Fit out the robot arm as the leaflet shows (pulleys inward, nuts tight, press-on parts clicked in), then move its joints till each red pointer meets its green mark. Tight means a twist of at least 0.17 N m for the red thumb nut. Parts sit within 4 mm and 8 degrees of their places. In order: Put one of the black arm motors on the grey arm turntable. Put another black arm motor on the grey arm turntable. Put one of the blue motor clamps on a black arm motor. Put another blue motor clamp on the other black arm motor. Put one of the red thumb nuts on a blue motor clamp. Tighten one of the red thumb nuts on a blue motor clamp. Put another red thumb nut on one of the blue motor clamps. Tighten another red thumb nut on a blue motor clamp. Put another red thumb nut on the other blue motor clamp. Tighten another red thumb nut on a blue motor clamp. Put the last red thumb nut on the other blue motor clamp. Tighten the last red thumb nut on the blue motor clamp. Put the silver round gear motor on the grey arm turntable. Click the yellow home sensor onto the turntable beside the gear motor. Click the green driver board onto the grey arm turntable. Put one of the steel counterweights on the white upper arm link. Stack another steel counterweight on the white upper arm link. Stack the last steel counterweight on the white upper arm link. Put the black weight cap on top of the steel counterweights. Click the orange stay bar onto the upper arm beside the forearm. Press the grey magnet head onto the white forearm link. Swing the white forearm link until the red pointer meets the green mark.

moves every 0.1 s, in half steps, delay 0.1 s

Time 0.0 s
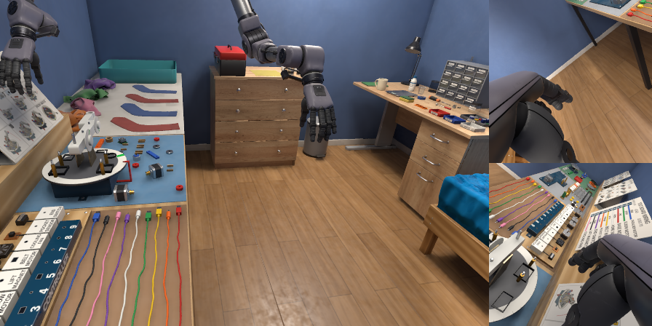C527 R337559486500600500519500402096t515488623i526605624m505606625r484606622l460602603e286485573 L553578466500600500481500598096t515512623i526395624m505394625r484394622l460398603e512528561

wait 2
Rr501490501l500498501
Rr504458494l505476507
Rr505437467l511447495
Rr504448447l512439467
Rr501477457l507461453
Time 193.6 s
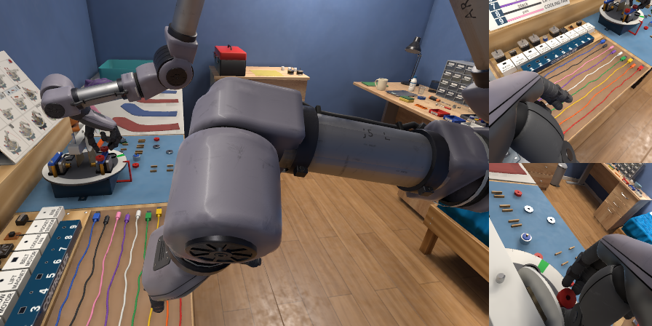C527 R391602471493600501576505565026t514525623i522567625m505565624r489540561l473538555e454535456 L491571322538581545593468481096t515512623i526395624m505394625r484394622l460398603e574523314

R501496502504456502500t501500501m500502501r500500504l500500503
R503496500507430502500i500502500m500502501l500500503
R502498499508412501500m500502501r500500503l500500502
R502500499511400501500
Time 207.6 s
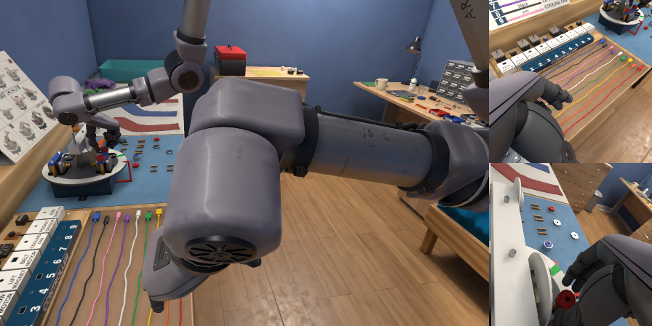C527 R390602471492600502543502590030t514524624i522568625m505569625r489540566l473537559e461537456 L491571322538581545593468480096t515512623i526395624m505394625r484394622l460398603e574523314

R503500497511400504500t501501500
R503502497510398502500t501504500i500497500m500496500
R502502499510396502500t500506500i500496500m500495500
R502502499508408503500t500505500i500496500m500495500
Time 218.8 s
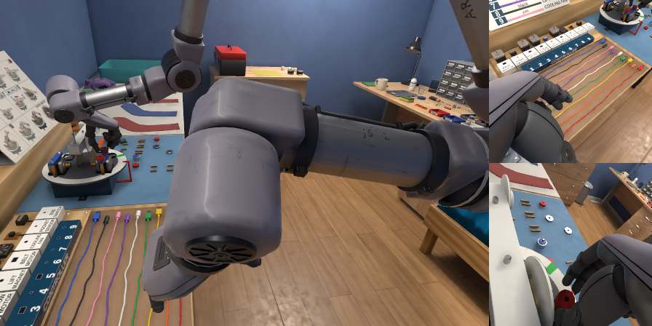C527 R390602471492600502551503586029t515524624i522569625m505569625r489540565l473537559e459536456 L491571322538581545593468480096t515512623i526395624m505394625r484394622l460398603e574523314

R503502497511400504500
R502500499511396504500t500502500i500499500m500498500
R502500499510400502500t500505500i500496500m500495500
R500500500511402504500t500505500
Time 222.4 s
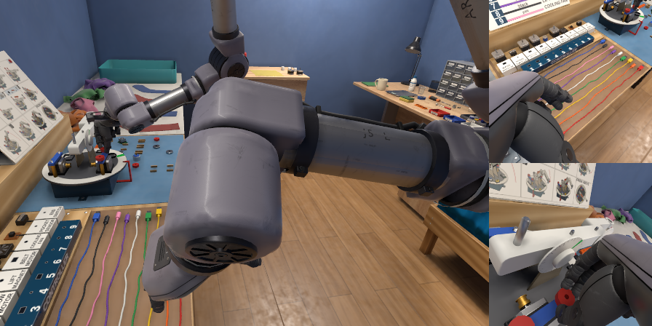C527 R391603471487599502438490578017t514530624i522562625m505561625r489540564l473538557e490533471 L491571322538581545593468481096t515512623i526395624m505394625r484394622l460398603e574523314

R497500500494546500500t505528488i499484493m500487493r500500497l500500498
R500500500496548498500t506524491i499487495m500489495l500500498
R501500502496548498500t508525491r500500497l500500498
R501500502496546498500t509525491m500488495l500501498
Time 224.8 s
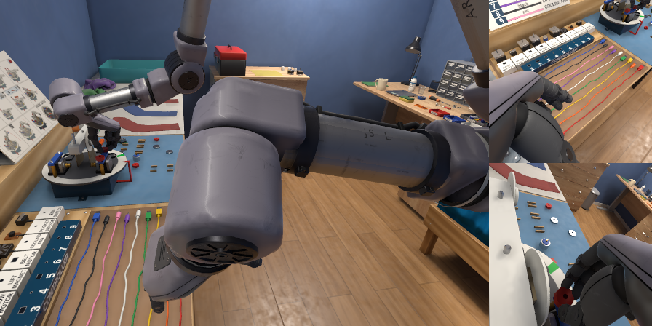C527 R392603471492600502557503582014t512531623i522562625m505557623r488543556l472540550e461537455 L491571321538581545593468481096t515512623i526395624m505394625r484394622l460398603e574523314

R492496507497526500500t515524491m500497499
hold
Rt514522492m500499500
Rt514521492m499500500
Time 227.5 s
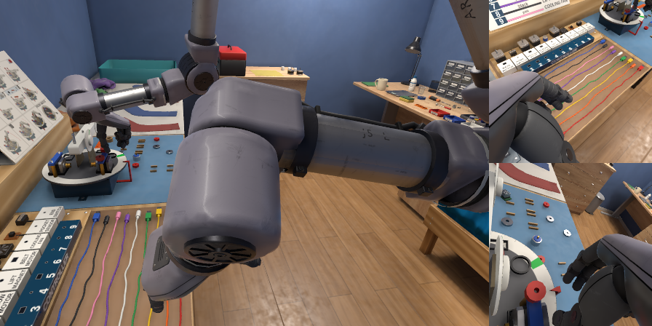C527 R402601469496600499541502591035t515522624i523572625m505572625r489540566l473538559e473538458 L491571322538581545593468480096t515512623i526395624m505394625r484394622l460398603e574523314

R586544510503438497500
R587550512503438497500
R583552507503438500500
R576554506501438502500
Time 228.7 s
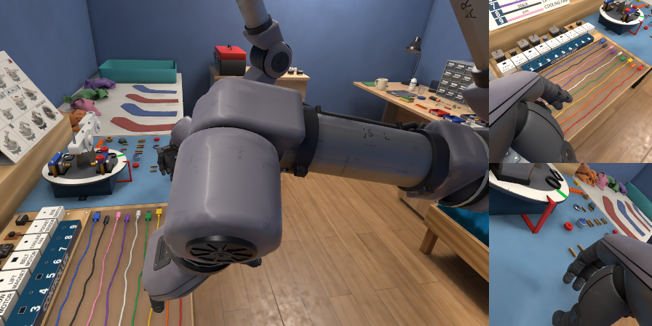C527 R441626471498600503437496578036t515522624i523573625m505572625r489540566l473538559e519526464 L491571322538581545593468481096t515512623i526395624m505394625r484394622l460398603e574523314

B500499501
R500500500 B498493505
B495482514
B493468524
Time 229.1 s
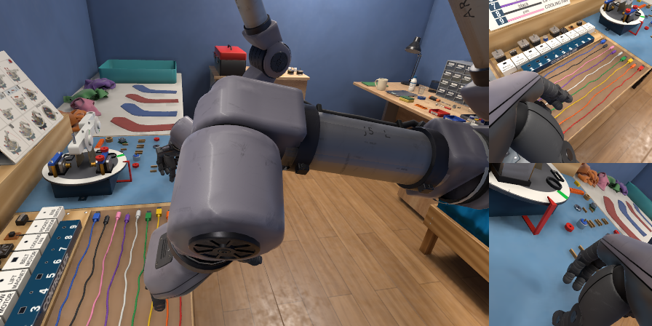C527 R440626471498600503437497577036t515522624i523572625m505572625r489540566l473538559e518526465 L492571323537581546593468482096t515512623i526395624m505394625r484394622l460398603e574523315

B491457532
B489449539
B487443544
B487440546
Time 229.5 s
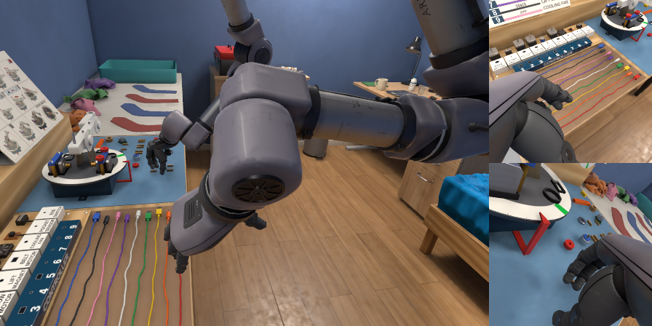C527 R427626484497600503429496570036t515522624i523572625m505572625r489540566l473538559e507526483 L494571341532581550594468492096t515512623i526395624m505394625r484394622l460398603e577523339

B488440545
B489445542
B490451538
B491461530
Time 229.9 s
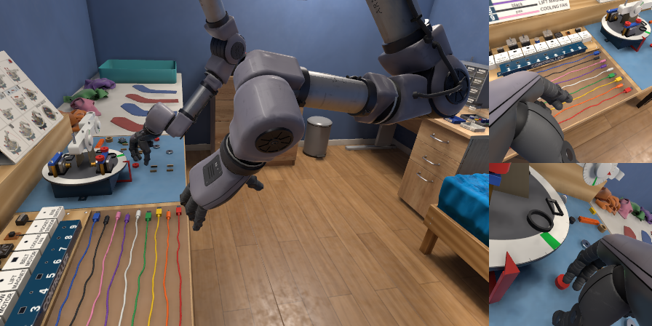C527 R409626497497600502420496560036t515522624i523573625m505572625r489540566l473538559e488526507 L494571365525581553595468504096t515512623i526395624m505394625r484394622l460398603e577523374

B494473521
B497486511
hold
hold
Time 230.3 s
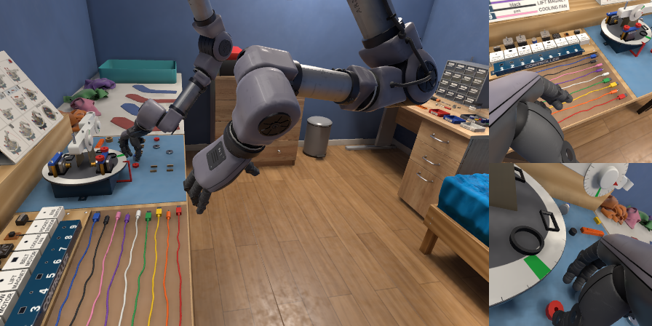C527 R401626502497600502417496556036t515522624i523573625m505572625r489540566l473538559e477526519 L493571375522581555594468509096t515512623i526395624m505394625r484394622l460398603e575523392

hold
hold
hold
hold
R503494503
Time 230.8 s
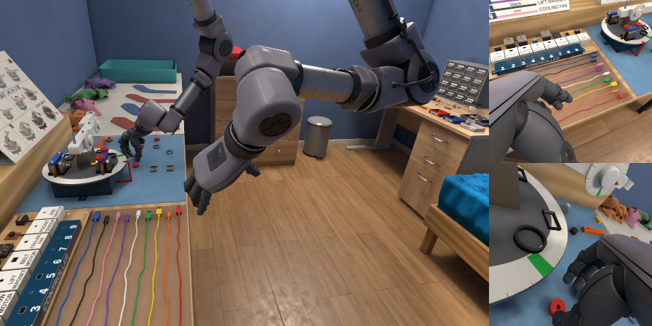C527 R401626501497600502417497556036t515522624i523573625m505572625r489540566l473538559e477526518 L494571374522581555594468509096t515512623i526395624m505394625r484394622l460398603e575523391

R506488504
hold
R501498502
hold
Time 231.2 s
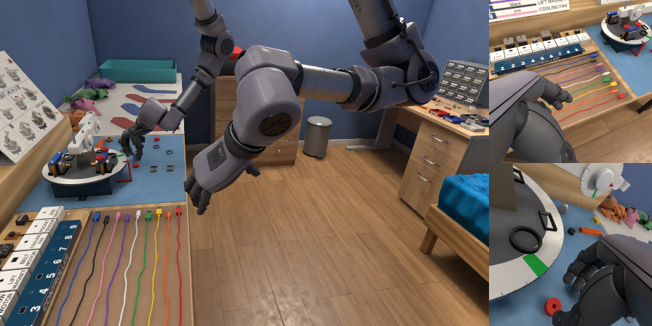C527 R402624502497600502417497556036t515522624i523573625m505572625r489540566l473538559e478525519 L494571374522581555594468509096t515512623i526395624m505394625r484394622l460398603e575523392

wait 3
R502500499
hold
hold
R499500498
hold
hold
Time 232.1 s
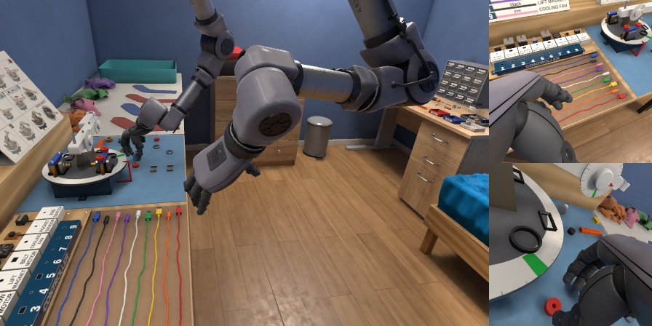C527 R402624502497600502417497556036t515522624i523573625m505572625r489540566l473538559e478525519 L494571374522581555594468509096t515512623i526395624m505394625r484394622l460398603e575523392

R501516502501502502500
R501532502
R500538500
R498532501
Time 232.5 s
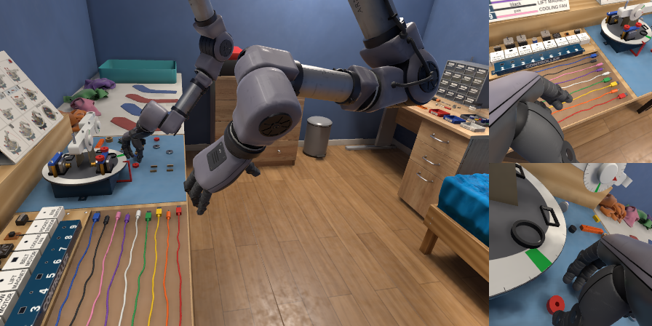C527 R402627502496600502418496557036t515522624i523573625m505572625r489540566l473538559e477527517 L494571374522581555594468509096t515512623i526395624m505394625r484394622l460398603e575523392

R500526500
R500518500
R500510500
hold
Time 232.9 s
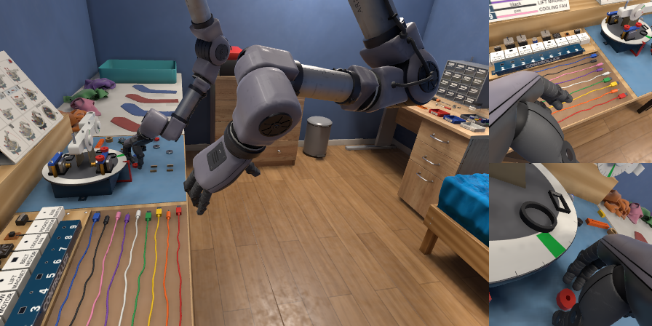C527 R402634502496600502418496557036t515522624i523573625m505572625r489540566l473538559e474529515 L494571374522581555594468509096t515512623i526395624m505394625r484394622l460398603e575523392

R500502500
Rt500501500m500499500
Rt500504500i500496500m500495500
hold
Rt500504500m500495500
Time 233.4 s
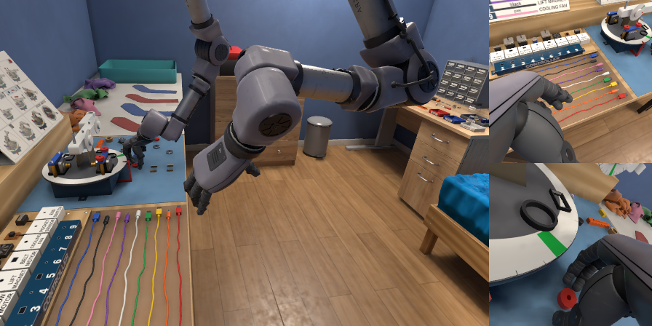C527 R402634502497600502418496557033t515522624i523571625m505570625r489540566l473538559e474529515 L494571374522581555594468509096t515512623i526395624m505394625r484394622l460398603e575523392

Rt500505500i500496500m500495500
Rm500495500
Rt500505500i500496500m500495500
Rt500506500i500496500m500495500
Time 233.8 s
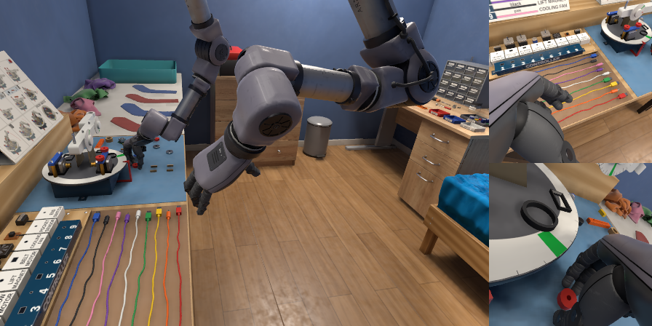C527 R402634502497600502418496557028t515523625i522567625m505564625r489540566l473538559e474529515 L494571374522581555594468509096t515512623i526395624m505394625r484394622l460398603e575523392

Rt500507499i500496500m500495500
Rt501508499i500496500m500495500
Rt501509499i500496500m500495500
Rt501505500i500496501m500499500
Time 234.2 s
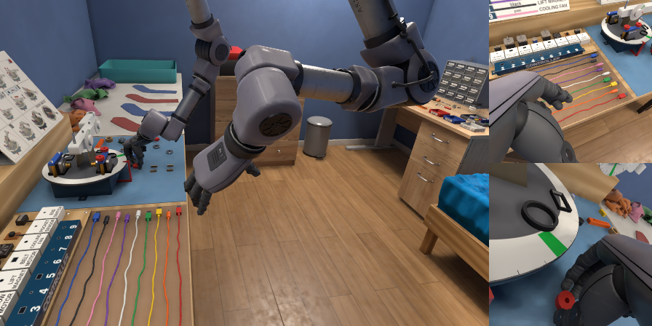C527 R402634502497600502418496557021t514524625i522561625m505558626r489540566l473538559e474529515 L494571374522581555594468509096t515512623i526395624m505394625r484394622l460398603e575523392

Rt501503499i500496500
Ri499495500m500501499
Rt501508498i500497499m500497499
Rt501516497i500495498m500494498r500500498l500500499
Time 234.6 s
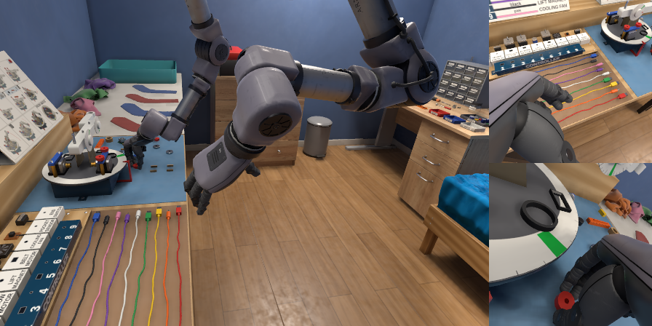C527 R402634502497600502418496557020t515523625i521558626m505558625r489540566l473538559e474529515 L494571374522581555594468509096t515512623i526395624m505394625r484394622l460398603e575523392

Rt502522495i499493497m500492497r500500497l500500497
Rt502524494i499492497m500493497
Rr500500497
Rm500493496r500500497l500500498
Ri499491497l500500498
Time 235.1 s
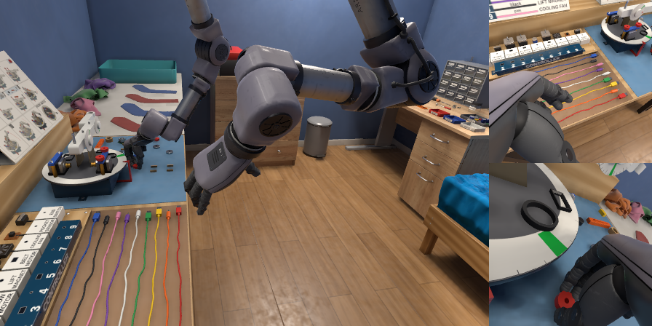C527 R402634502497600502418496557017t514525625i521558625m505556625r489540563l473538556e474529515 L494571374522581555594468509096t515512623i526395624m505394625r484394622l460398603e575523392

Rr500500497l500500498
Rm500493497l500501498
R499498503
R499478503r500501497l500501498
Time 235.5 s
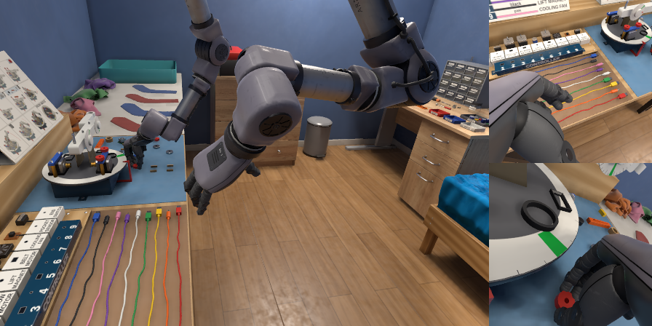C527 R402634502497600502418496557016t514525625i521558625m505556624r489540560l473538554e474529515 L494571374522581555594468509096t515512623i526395624m505394625r484394622l460398603e575523392

R498452501502498499500t502518495i499492497m500493497l500501498
R498432496499490498500t502515496i499493497m500494497
R494420487498478496500t502516496i499492497r500501499
R491412480497458493500t502518496i499491497m500493497r500502499
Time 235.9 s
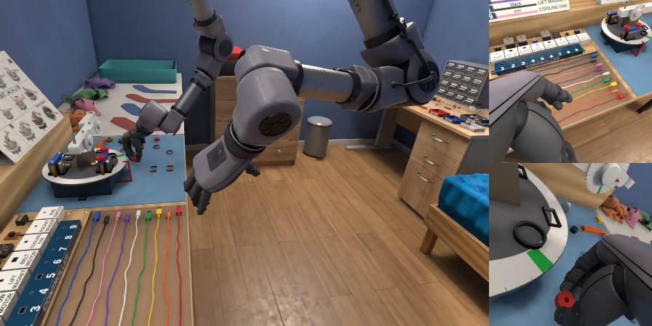C527 R402625501497600502416497554016t514526625i521559626m505556625r488541556l472540551e478525520 L494571374522581555594468509096t515512623i526395624m505394625r484394622l460398603e575523392

R487410471495440489500t502520495i499490497m500492496
R487422464497432488500m500491496
R487438460498428490500t502520494i499489496
R488450457499426492500t502517495i499491496m500492496
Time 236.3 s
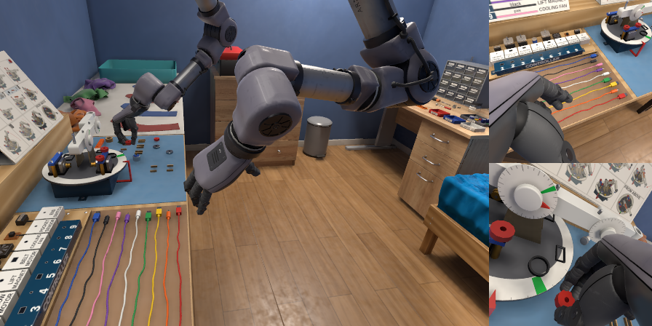C527 R400606496504600500401504516016t514527625i521559626m505557625r488543555l472540551e479515533 L494571374522581555594468509096t515512623i526395624m505394625r484394622l460398603e575523391

R490458456501428493500t502519495i499490496
R490466452501428493500t502520494m500491495
R489472448501428493500m500491496
R486474443502428495500
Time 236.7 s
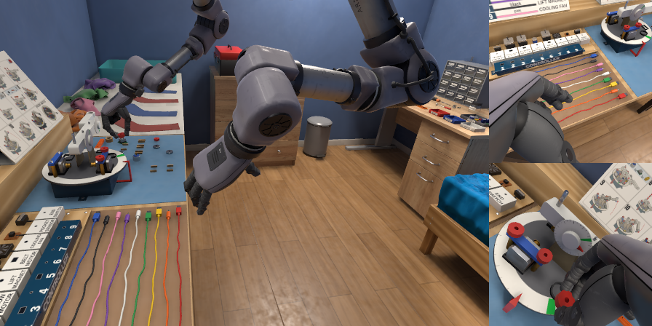C527 R398596486509600504408510462016t514526625i521559625m505556625r488543555l472540551e471510541 L494571374522581555594468509096t515512623i526395624m505394625r484394622l460398603e575523392

R485476439503428497500
R482478434503428497500
R479480431501426497500
R476480430499428498500
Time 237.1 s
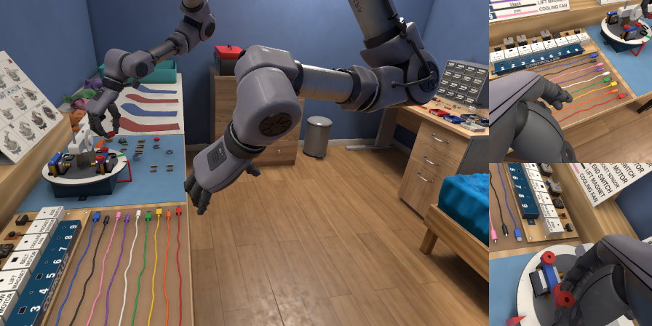C527 R395591472507599511442513419016t514527625i521559625m505557625r488543555l472540551e459513542 L494571374522581555594468509096t515512623i526395624m505394625r484394622l460398603e575523392

R472480431499428498500
R467482434497428499500
R461486436496428500500
R458490442497428497500
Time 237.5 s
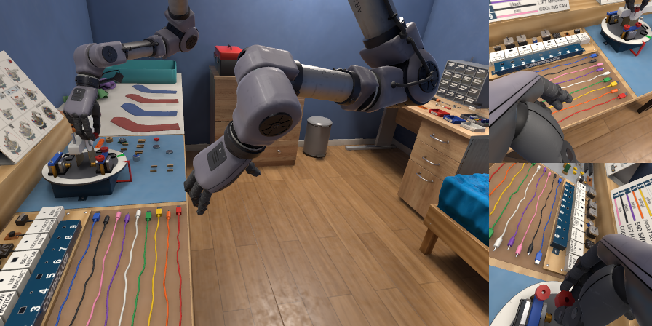C527 R390587459501599513487513402016t514527625i521559625m505557625r488543555l472540551e444522533 L494571374522581554594468509096t515512623i526395624m505394625r484394622l460398603e575523392

R454496450496428495500
R448502461493428494500
R446510475493430494500
R441520489493428494500
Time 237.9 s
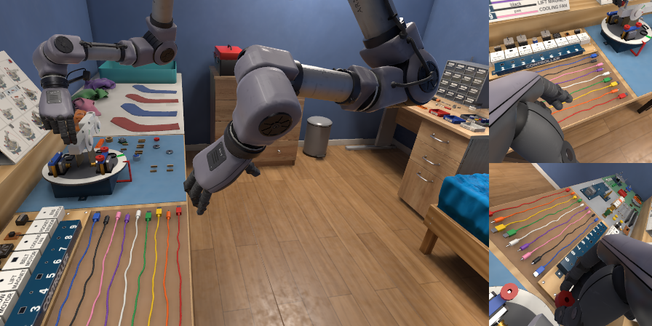C527 R379586446496600507547508412016t514527625i521559625m505557625r488543555l472540551e428531515 L494571374522581554594468509096t515512623i526395624m505394625r484394622l460398603e575523392

R436532504494428492500
R436542519496434491500
R440548528496442491500
R458548525498460494500
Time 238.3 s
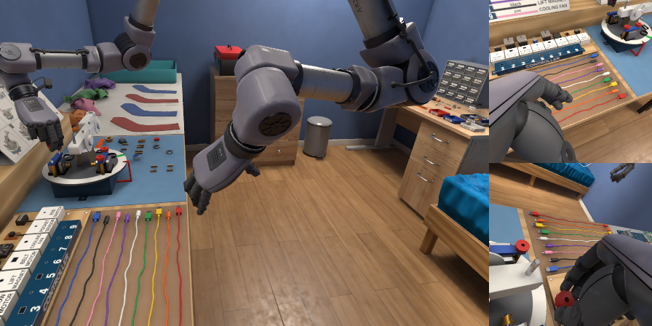C527 R367591445499600500582501443016t514527625i521559625m505557625r488543555l472540551e412532494 L494571374522581554594468509096t515512623i526395624m505394625r484394622l460398603e575523392

R480538515501480497500
R496524511
R497510503
Rt502517496i499491497
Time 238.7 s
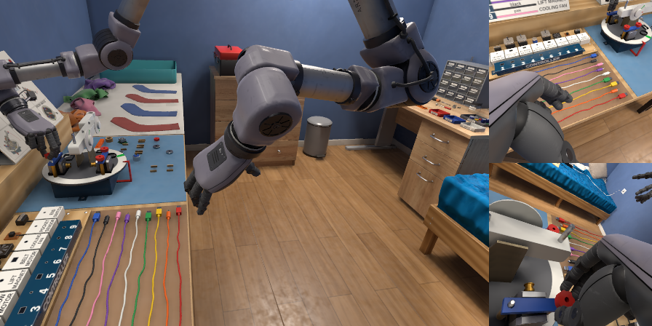C527 R360600450504600498594496466016t514527625i521559625m505557625r488543555l472540551e404529483 L494571374522581555594468509096t515512623i526395624m505394625r484394622l460398603e575523392

R500500500t502514497i499492498m500493497
R500500500
R504502498t502515496
R507504495500498500500
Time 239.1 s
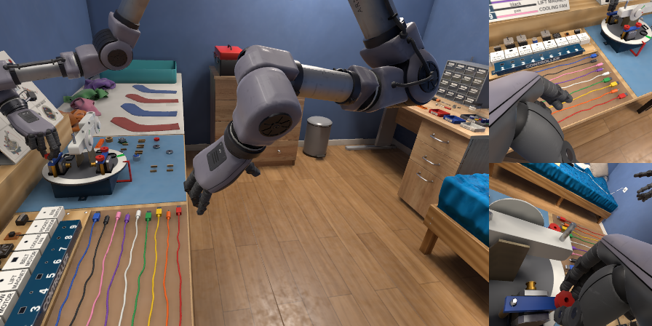C527 R360600450503600499594497466016t515526625i521559626m505556625r488543555l472540551e405529482 L494571374522581555594468509096t515512623i526395624m505394625r484394622l460398603e575523392

R507506495
R501506497
R500506500
R498504501
